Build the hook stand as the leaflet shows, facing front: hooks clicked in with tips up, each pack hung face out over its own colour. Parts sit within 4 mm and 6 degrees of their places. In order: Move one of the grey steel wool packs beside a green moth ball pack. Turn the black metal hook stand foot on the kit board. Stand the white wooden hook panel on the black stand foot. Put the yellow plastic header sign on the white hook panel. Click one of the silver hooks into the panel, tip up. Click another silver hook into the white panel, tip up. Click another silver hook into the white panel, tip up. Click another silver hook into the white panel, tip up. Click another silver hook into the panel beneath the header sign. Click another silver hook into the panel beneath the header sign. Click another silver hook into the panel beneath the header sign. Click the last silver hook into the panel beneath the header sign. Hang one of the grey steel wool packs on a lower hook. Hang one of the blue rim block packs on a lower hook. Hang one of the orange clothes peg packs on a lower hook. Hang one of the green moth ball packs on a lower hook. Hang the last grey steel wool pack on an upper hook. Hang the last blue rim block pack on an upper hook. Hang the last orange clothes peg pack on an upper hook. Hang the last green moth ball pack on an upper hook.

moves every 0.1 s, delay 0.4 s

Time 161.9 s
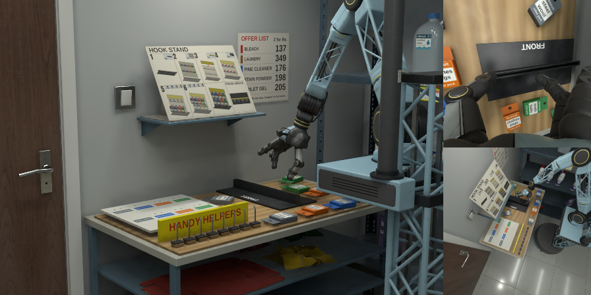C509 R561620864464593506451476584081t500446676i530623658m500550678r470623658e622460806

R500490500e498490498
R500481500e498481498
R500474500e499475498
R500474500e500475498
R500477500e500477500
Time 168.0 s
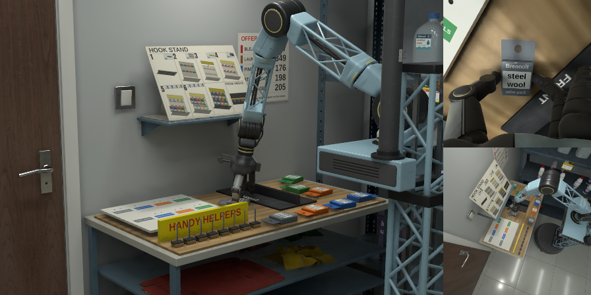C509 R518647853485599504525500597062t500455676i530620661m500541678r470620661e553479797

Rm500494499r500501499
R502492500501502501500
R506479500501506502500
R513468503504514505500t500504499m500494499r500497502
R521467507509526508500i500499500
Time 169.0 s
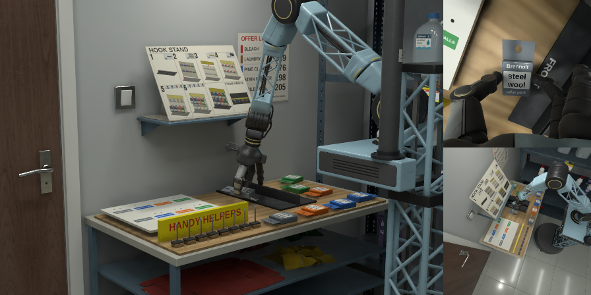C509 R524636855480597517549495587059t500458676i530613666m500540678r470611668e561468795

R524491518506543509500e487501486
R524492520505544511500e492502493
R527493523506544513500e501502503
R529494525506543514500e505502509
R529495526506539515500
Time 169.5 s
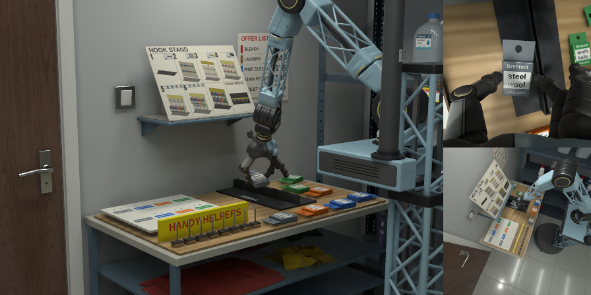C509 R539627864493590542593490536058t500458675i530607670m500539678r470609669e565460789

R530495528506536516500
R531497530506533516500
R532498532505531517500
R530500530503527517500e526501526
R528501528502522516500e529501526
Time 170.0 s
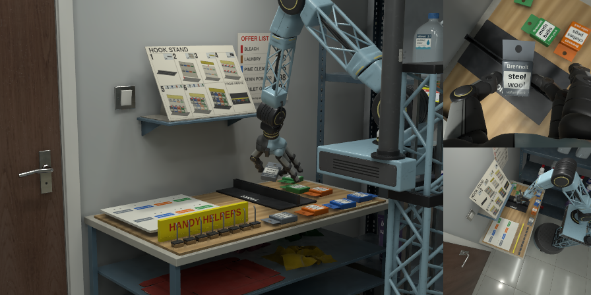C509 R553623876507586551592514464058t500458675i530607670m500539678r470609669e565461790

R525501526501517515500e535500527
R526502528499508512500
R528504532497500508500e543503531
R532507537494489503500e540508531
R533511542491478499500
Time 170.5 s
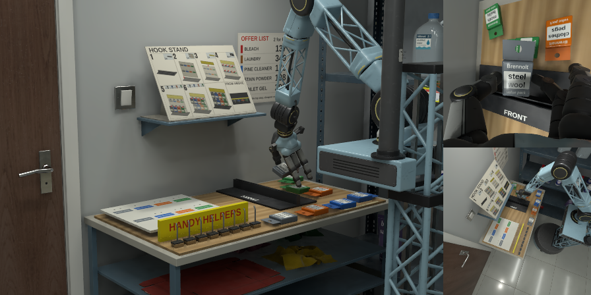C509 R568623890508585553558539429058t500458675i530607670m500539678r470609669e576462802

R535514544488469495500
R534516543487464492500e518530533
R527518538486462488500e503537530
R523521534486462484500e490545528
R517524528488466483500
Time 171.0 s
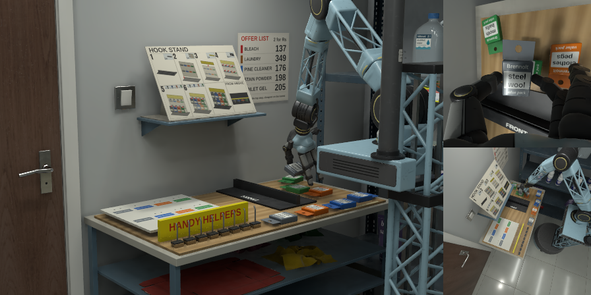C509 R580626906496589546561539431058t500458675i530607670m500539678r470609669e595465817

R511526520490474486500
R507524511494484491500
R503522505
R500515502500499499500t500502500m500497500
R499508500t500501500m500499500
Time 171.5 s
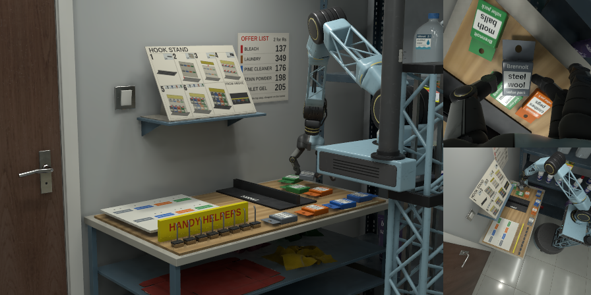C509 R594638925497598517598506480058t500458675i530607670m500539678r470609669e595484831

R499501500t500499500m500501500
Rt500499500
Rt500498500m500501500
Rt500498500m500501500
Rt500494500i500501499m500505500r500501499
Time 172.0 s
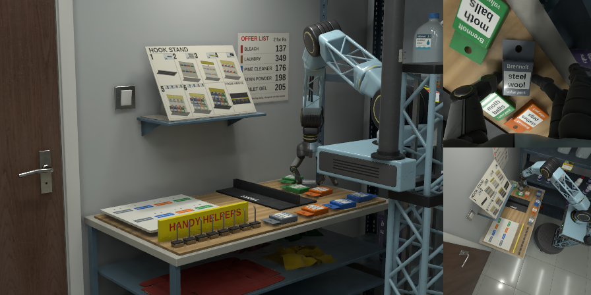C509 R595646927501599513599500490059t500458676i530607670m500540678r470609669e592495836

Rt500492500i500509494m500508500r500508494
Rt500494500i500513491r500512491
Ri500513490r500511491
Ri500509493r500508494
Rr500505496
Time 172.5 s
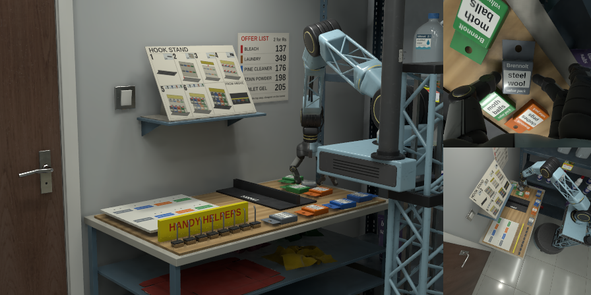C509 R595646927501599513599500490067t500453676i530608670m500544678r470610669e592495836

Ri500503497
Rr500501499
Ri500501499
hold
hold
R500493499
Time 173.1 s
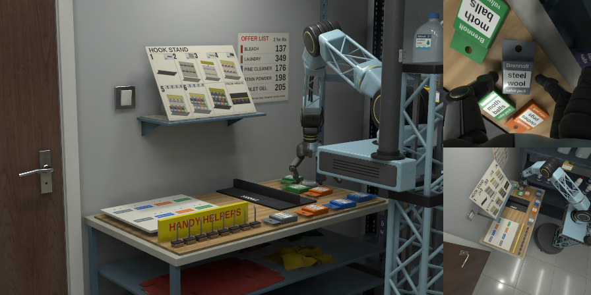C509 R595646927501599513599500489076t500449676i530623658m500549678r470624657e592495836

R500487498
R500483498
R500485497
R500490499
hold
hold
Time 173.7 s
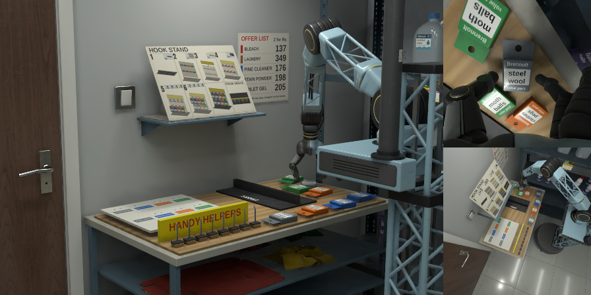C509 R595643926501599514599500489077t500449676i530625657m500549678r470625657e592493835

hold
Rt500497501i500499501m500503501r500498501
Rt500487504i500491508m500512503r500491508
Rt500477504i500479515m500524503r500479515
Rt500469501i500471518m500534500r500471518
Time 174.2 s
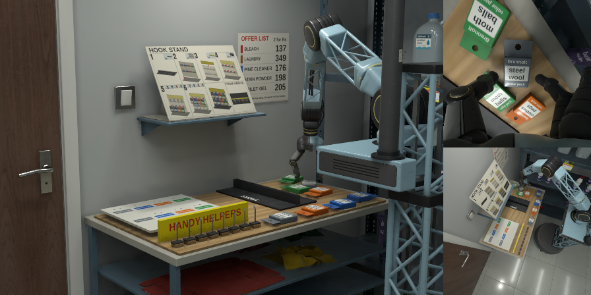C509 R595639926501599513599500489077t500449676i530625657m500549678r470625657e592490833

Rt500472498i500475513m500524498r500476513
Rm500517497r500486507
Rt500489497m500508498
Ri500498501
hold
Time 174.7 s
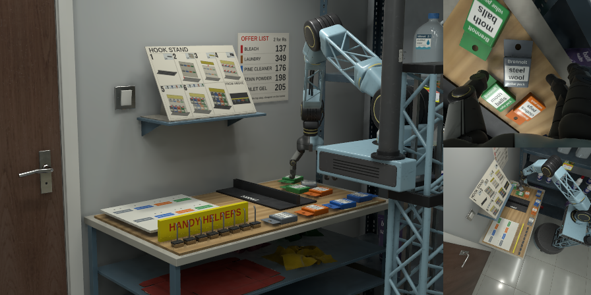C509 R595639926501599513599500489134t500422679i530600674m500579681r470600674e592490833

R494496495497499502500t500502500i500495501m500497500r500496500
R484488488493496505500t500507500i500492501m500493500r500492500
R475480481490495509500t500509500i500490500m500490500r500490500
R470477476488497513500t500510499i500490499m500490499r500490499
R467476473486498516500t500509499i500490499m500490499r500490499
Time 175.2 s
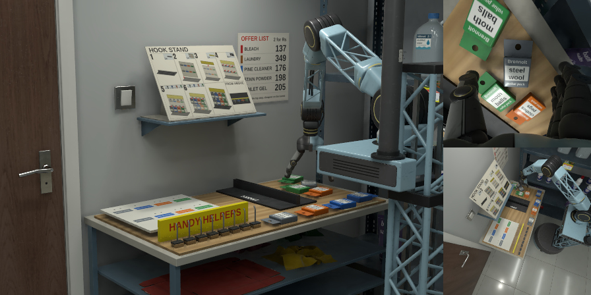C509 R595639926501599513599500490152t500408676i530591678m500590678r470591678e592490833

R465477472486499518500t500508499i500490499m500490499r500490499
R462477470487498519500t500507500i500490500m500490500r500490500
R460479468488498519500t500506500i500490500m500490500r500490500
R457480466488498520500t500507499i500489500m500489500r500490500
R455482466489498520500t500508499i500489500m500489500r500489500
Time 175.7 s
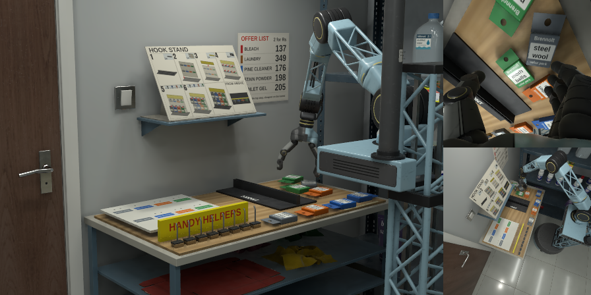C509 R583631916485599497599515493132t500420676i530575678m500576678r470576678e599484833

R454484464491498520500t500509499i500489500m500489500r500489500
R452487463493498520500t500509500i500489500m500489500r500489500
R451490462494499518500t500509500i500488500m500489500r500489500
R451494462496499517500t500510500i500488500m500489500r500488500
R450497462498500515500t500511500i500488500m500488500r500488500
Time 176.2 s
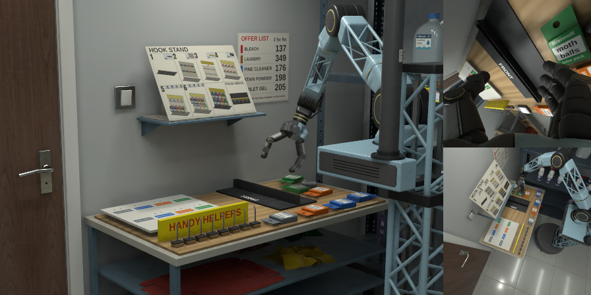C509 R559619898453585477588546490103t500432676i530558678m500558678r470558678e610480833

R449501461500501512500t500510500i500489500m500488500r500488500
R449505461503503509500t500510500i500489500m500488500r500489500
R448510462505503506500t500511500i500490500m500490500r500490500
R449515463507504504500t500512500i500495500m500495500r500495500
R449520465509504501500t500512500i500497500m500496500r500496500
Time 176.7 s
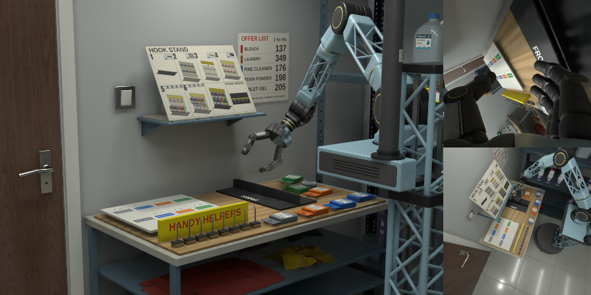C509 R534615880432567471573568488072t500446676i530540678m500541678r470541678e616479834

R451525467512502497500t500512500m500498500
R454528470515498494500t500501500m500499500r500499500
R459529476514496493500t500502500i500497500m500497500r500497500
R468528483511494494500t500502500i500499500m500499500r500499500
R479519491507495496500t500505500
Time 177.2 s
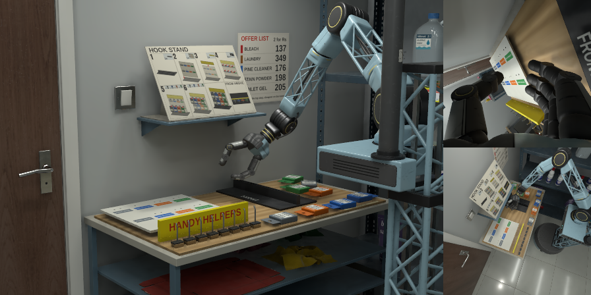C509 R509622862426565482567574493045t500461676i530530678m500529678r470530678e613481834

R490510496t500505500i500501500m500501500r500501500
Rt500502500i500499500m500499500r500499500
Rt500502499
Rt500501500i500501500m500501500r500501500
R499502500
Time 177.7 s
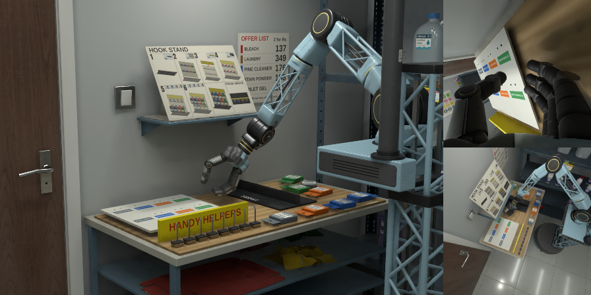C509 R493634853434574489573567511038t500466676i530528678m500528678r470528678e599487834

R496508498
R491515495
R485517491
R482514488501501500500
R479508484
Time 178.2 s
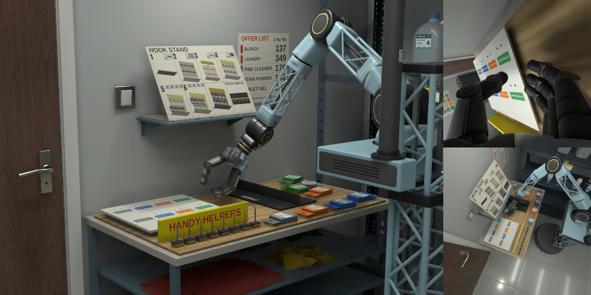C509 R492635853434574489574567511036t500469676i530528678m500528678r470528678e599488834

R478503481
R475500479
R474500478r500497500
R475500480
R478500482r500496500
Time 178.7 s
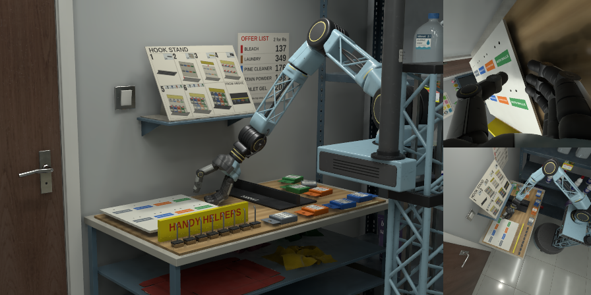C509 R485641849434575490574567511036t500469676i530529678m500529678r470530678e596495838

R485500488r500495500
hold
R498499500r500495499
hold
hold
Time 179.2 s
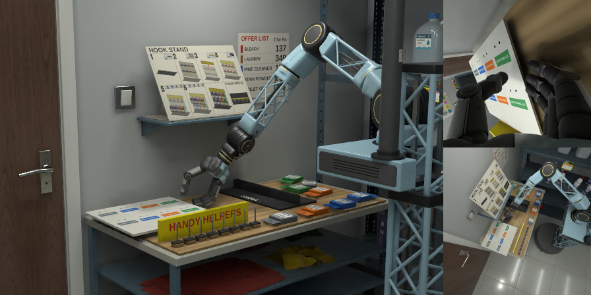C509 R474641839434575490574566512036t500469676i530529678m500529678r470531678e592499837

hold
hold
hold
R502498500r500498500
R510490503r500499500
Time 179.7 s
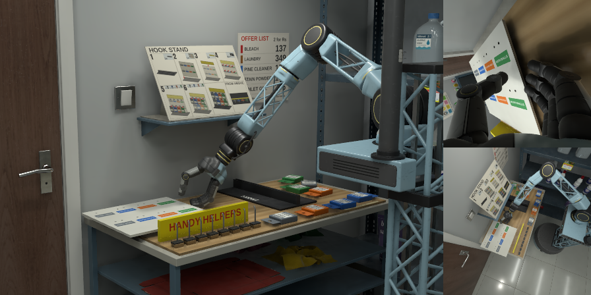C509 R472641838434575490574567512036t500469676i530529678m500529678r470528678e591500838

R520481505t500501500i500499500m500499500
R527474507502499499500t500502500r500499500
R531473509505497498500t500504500i500498500m500498500
R536471510510493495500t500500501i500501500m500500501r500501500e510454478
R543470512513489493500t500500501i500499500m500499500e509449472
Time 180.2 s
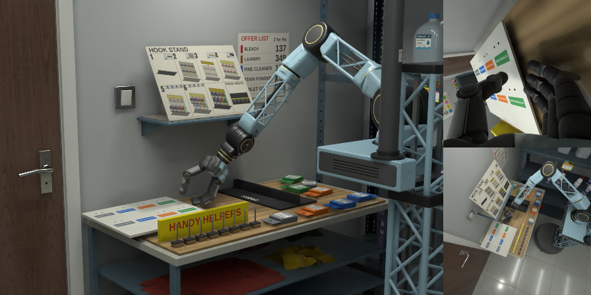C509 R474639839434575490574567511036t500469676i530529678m500529678r470526678e593499838

R551472515515487491500e501445463
R555478516514487489500e493448457
R558485516513487487500t500500499
R560492515511488486500
R562499514508489486500
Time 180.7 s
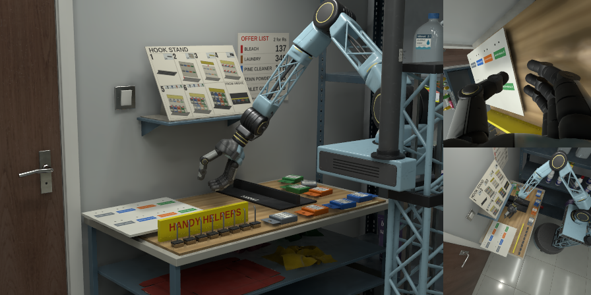C509 R493625844440580495576559528034t500470676i530528678m500527678r470527678e601479830

R562504513506491486500
R562508511504492485500
R561510509503492484500
R561514508501492484500
R560518508501493484500
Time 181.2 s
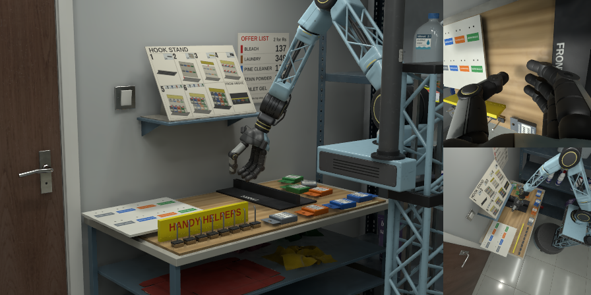C509 R522620852457590500577536553033t500471676i530527678m500527678r470527678e598459813

R558522506500497484500
R554525504500501484500
R542527502500502485500
R529527502500500487500
R515518501501499491500
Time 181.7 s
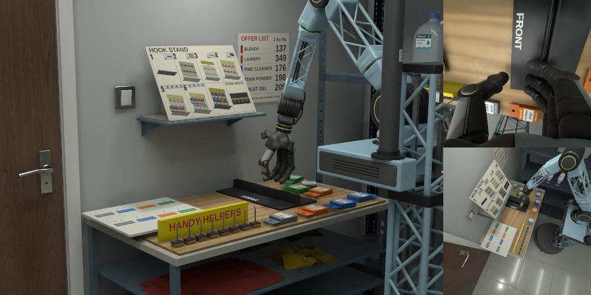C509 R553627856480598500576515564033t500470676i530527678m500527678r470527678e592457806

R505508501
R501501500
hold
hold
R499508501
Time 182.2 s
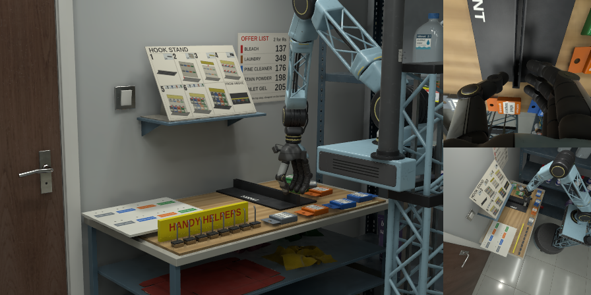C509 R569637857499600499578501563033t500470676i530527678m500527678r470527678e579464807

R499515502t500505498i500498499m500497499r500497499
R499520502t500501500i500499500m500499500r500499500
R499518501t500503500i500496500m500496500r500496500
R500511499i500497501m500496501r500496501
Rt500503500i500496500m500496500r500496500
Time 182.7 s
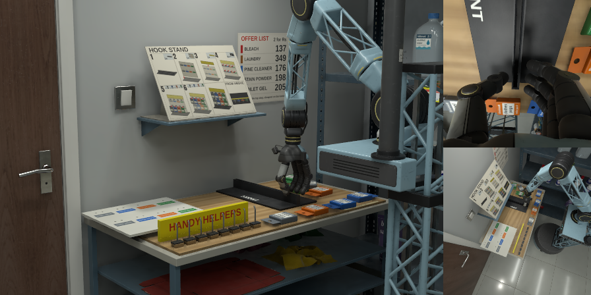C509 R569639857500600500578500563033t500471675i530527678m500527678r470527678e578465806

Rt500503501i500496500m500495500r500495500
Rt500503501i500495500m500495500r500495500
Rt500503501i500496500m500495500r500495500
Rt500505500i500496500m500495500r500495500
Rt500505500i500495500m500495500r500495500
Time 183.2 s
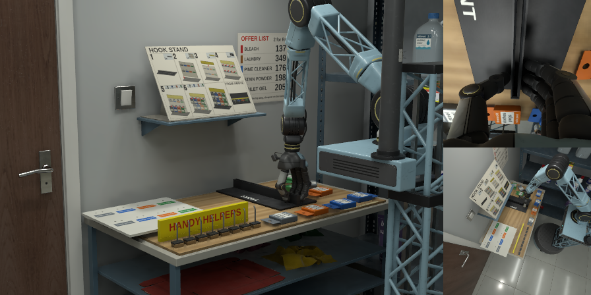C509 R569645857500600500578500563024t500474675i530523678m500522678r470522678e576470811

Rt500500499m500499500r500499500
Rt500504499i500499500m500497499r500497499
Rt500520492i500492497m500490496r500490496
Rt500534483i500484493m500482492r500482492
R498498498500501500500t500540477i500480491m500478490r500478490
R495494495499503500500i500480491
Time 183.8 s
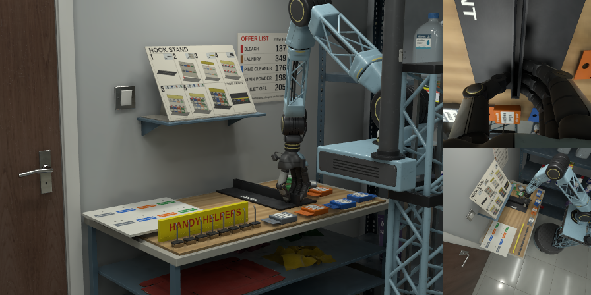C509 R569645857500600500578500563016t500477676i530516678m500516679r470516679e576470811

R491492491499504500500t500538478m500478490
R487492487500505500500
R484492485500506501500
R484492484500506501500
R483492484499506501500
R483493484499506501500
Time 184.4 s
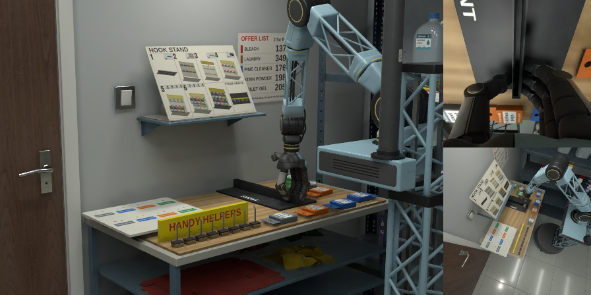C509 R568645856501600500580500561012t500481675i530516678m500516678r470517678e575470809

R483493485500506501500
R483493486500506501500
R482493485499506501500
R481493485499507501500
R482493486500507501500
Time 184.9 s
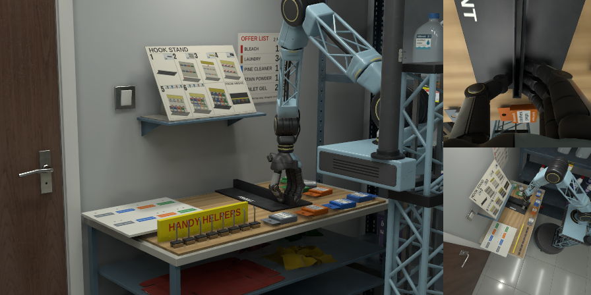C509 R562645851501600500585499553012t500482675i530517678m500518679r470518679e569469804

R481493486500506501500
R481493486500506501500
R481493487499507501500
R480493487500507501500
R481493487500507501500
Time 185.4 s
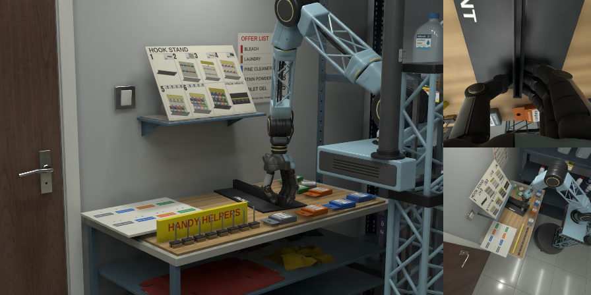C509 R555645846501600500590499544012t500483675i530517678m500518679r470519679e564470799

R483493489500505501500
hold
hold
hold
hold
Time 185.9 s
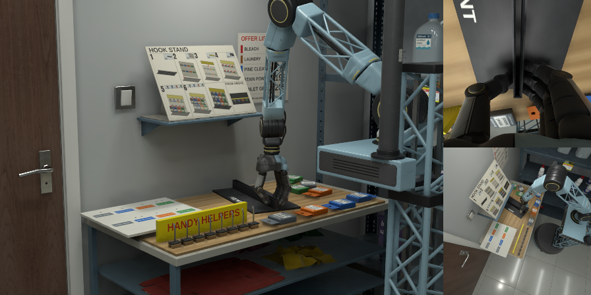C509 R548645841501600500594499535012t500483675i530517678m500518679r470519679e557470793

R499494500500499501500t500527485i500483493m500481492r500480492
R502496501500497501500t500510496i500494498m500493498r500493498
R503497502500497501500t500500499i500501500m500501500r500501500
R503498503500498501500t500500499
R503498502t500501500i500501500m500501500r500502500
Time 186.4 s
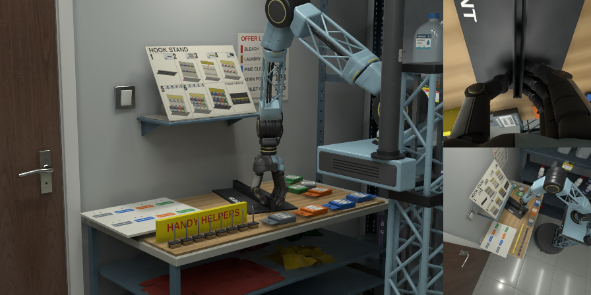C509 R546645839501600500594499533012t500483675i530517678m500518679r470519679e556471792

R502497502t500501499m500502500r500502500
R502490501t500500499i500503500m500504500r500504500
R501483501500499500500t500501499i500502500m500502500r500502500
R501479502500497501500t500498499i500505500m500505500r500505500
R500480503499495502500t500493499i500507499m500506499r500506499
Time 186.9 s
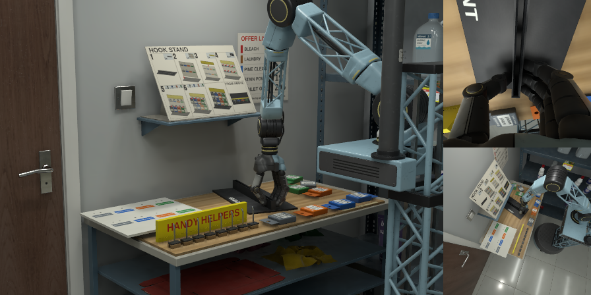C509 R547645840500600500593500536017t500479676i530519679m500519679r470519679e558470793

R500486505499492502500t500489500i500509499m500509499r500508499
R499491505500489501500t500487501i500510500m500510500r500509500
R499496506500487500500t500488501i500511500m500511500r500510500
R498497507500486499500t500488501i500511500m500511500r500511500
R499497508500485499500t500488500i500512500m500511499r500511499
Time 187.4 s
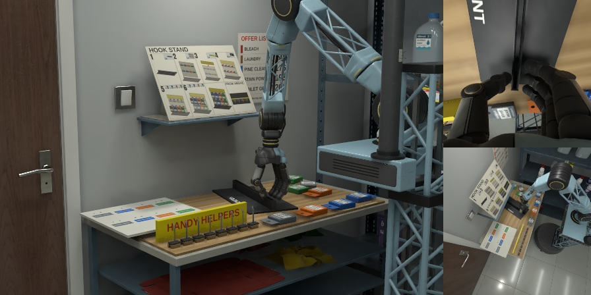C509 R547637841499600500592501540025t500476675i530524678m500524679r470525679e561464791

R498497509501484500500t500488500i500512500m500511500r500511500
R498497509501485500500t500487500i500512500m500511500r500512500
R498498510500485499500t500487500i500511500m500512500r500512500
R498498510500485499500t500487500i500511500m500512500r500512500
R498498510501485499500t500488500i500511500m500512500r500511500
